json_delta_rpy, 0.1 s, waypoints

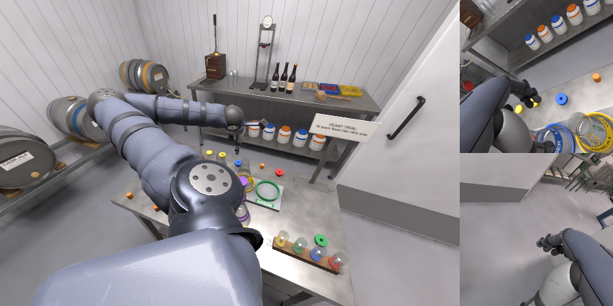R 516 -81 444, 0 0 -100, 100 0 0, 96, tips 15 -12 123, 21 106 124, 4 106 125, -13 107 122, -28 104 102. L 250 586 270, 0 0 -100, -39 -92 0, 59, tips 15 -10 124, 24 -84 125, 6 -84 125, -10 -41 66, -21 -39 59. Head 75 41. Camera 73 82 693, 20 73 -66, 96 -27 0

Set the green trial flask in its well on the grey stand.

{"right": {"position": {"x": 0.1, "y": -0.1, "z": -0.8}, "rotation": {"roll": 0.0, "pitch": 0.0, "yaw": -0.5}}, "left": {"position": {"x": -30.8, "y": 23.1, "z": 6.9}, "rotation": {"roll": 0.0, "pitch": -0.1, "yaw": 13.8}, "thumb": {"thumb_x": 0.0, "thumb_y": 0.1, "thumb_z": 0.0}, "index": {"index_x": 0.0, "index_y": -0.2, "index_z": 0.0}, "middle": {"middle_x": 0.0, "middle_y": -0.2, "middle_z": 0.0}, "ring": {"ring_x": 0.0, "ring_y": -0.1, "ring_z": -0.5}, "little": {"little_x": 0.8, "little_y": 0.0, "little_z": -0.6}}, "head": {"pan": -0.1, "tilt": 0.0}}
